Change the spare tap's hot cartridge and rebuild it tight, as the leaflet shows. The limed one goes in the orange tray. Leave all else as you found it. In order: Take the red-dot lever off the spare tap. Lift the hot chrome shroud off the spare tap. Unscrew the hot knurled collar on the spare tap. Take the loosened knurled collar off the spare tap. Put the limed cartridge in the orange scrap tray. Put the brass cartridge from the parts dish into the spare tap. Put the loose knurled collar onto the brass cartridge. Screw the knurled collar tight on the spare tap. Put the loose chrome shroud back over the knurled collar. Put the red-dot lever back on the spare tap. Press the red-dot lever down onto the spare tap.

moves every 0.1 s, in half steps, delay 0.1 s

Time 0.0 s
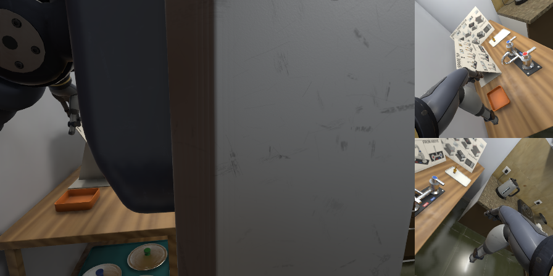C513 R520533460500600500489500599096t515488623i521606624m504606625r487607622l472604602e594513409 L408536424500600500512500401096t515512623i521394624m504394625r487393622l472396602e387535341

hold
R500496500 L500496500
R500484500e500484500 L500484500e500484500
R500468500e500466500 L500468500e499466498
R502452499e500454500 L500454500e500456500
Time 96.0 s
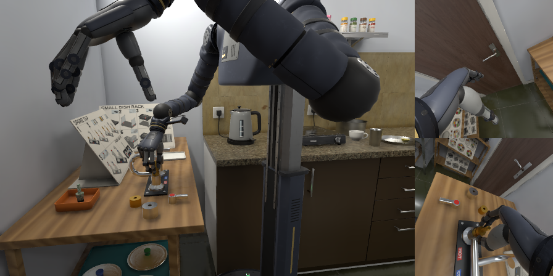C513 R452582463501600498468499405024t515528624i524567625m506566625r490543556l478541551e482524562 L466509341500600500593500537096t515512623i521394624m504394625r487393622l472396602e553509342

Rt500495500r500499505l501498505
Rr500499504
Rr500501505l500500502
Rl500500502
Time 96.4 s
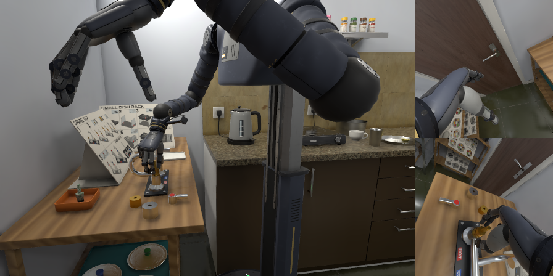C513 R452582463501600498468499405037t515521624i524573625m507573625r490541561l479539555e482524562 L466509341500600500593500537096t515512623i521394624m504394625r487393622l472396602e553509342

Rr500500503
Rl501500502
Rr500500502
Rr500499501l500500502
R500494500500498500500t500494500i500506500m500505500r500499501
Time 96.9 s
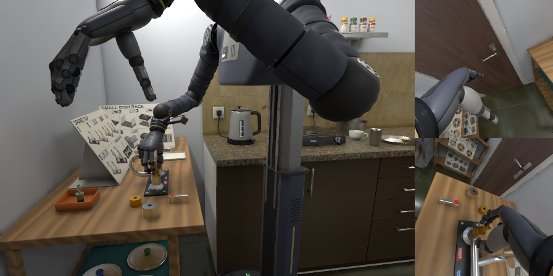C513 R452582463501600498468499405038t515520624i524573625m507573625r490541565l479539558e482524562 L466509341500600500593500537096t515512623i521394624m504394625r487393622l472396602e553509342

R500482500500494500500
R500464500500488500500m500504500
R501446502500480500500
R500440500500474500500
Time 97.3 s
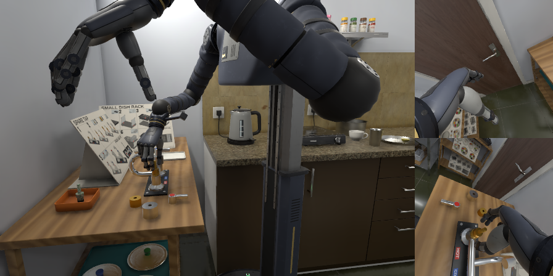C513 R452576463501600498474499403049t515515624i524579625m507578625r490540566l478539559e479522563 L466509341500600500593500537096t515512623i521394624m504394625r487393622l472396602e553509342

R499444498500468500500
R496456491502466499500
R492472477502464499500
R485488461500464500500
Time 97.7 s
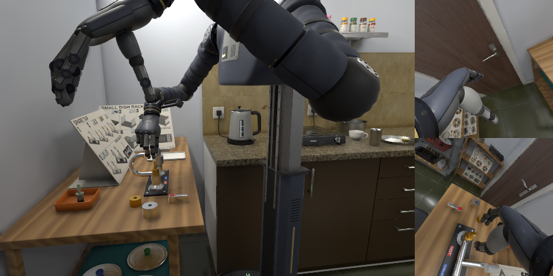C513 R451566462500600499497499400049t515515624i524579625m507579625r490540566l478539559e471516564 L466509341500600500593500537096t515512623i521394624m504394625r487393622l472396602e553509342

R479504443500464500500
R475512434500464500500
R476514432500464500500
R475514434500464500500
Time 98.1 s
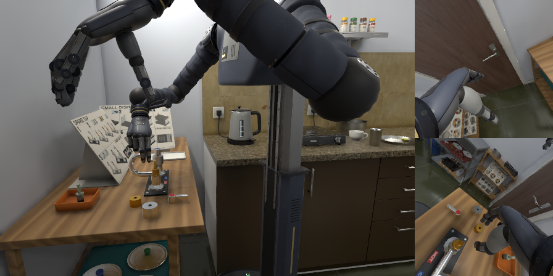C513 R447567450501600500524499403049t515515624i524579625m507579625r490540566l478539559e461518551 L466509341500600500593500537096t515512623i521394624m504394625r487393622l472396602e553509342

R477516438500464500500
R480522445500464500500
R485530456500464500500
R488540468498464501500
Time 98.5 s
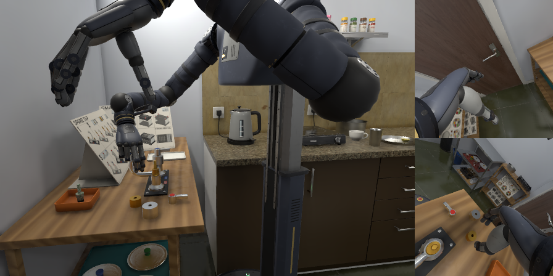C513 R443571437501600500549500413049t515515624i524579625m507579625r490540566l478539559e454520533 L466509341500600500593500537096t515512623i521394624m504394625r487393622l472396602e553509342

R491550480499464503500
R496558491501464502500
R498562496500464500500
R499556498498470501500
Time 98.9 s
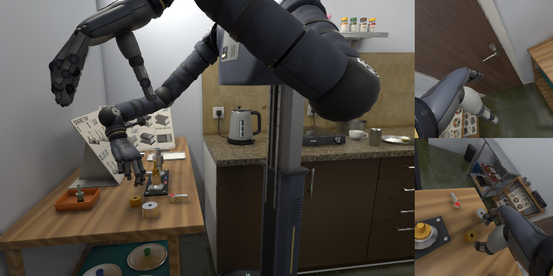C513 R441582433501600500570500429049t515515624i524579625m507579625r490540566l478539559e453521520 L466509341500600500593500537096t515512623i521394624m504394625r487393622l472396602e553509342

R500542500499476503500
R503526501501486502500
R501510502500494500500
hold
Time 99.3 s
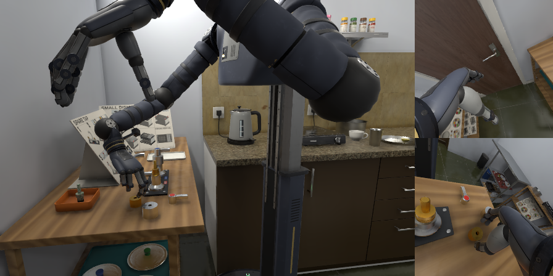C513 R441590433500600500580500440049t515515624i524579625m507579625r490540566l478539559e453522512 L466509341500600500593500537096t515512623i521394624m504394625r487393622l472396602e553509342

hold
R500508500
R500516500
R500528500
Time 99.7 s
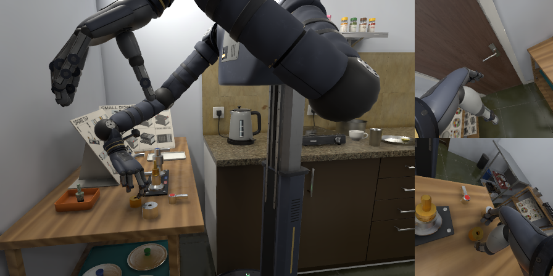C513 R441591433500600500580500440049t515515624i524579625m507579625r490540566l478539559e454522512 L466509341500600500593500537096t515512623i521394624m504394625r487393622l472396602e553509342

R500534500
R502530499
R500520500
R498510501
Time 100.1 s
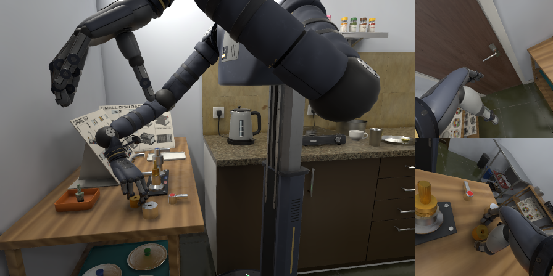C513 R441597433500600500580500440049t515515624i524579625m507579625r490540566l478539559e455523509 L466509341500600500593500537096t515512623i521394624m504394625r487393622l472396602e553509342

hold
hold
Rt500506500i500496500m500496500
Rt500507500i500495500m500495500
Ri500495500m500495500
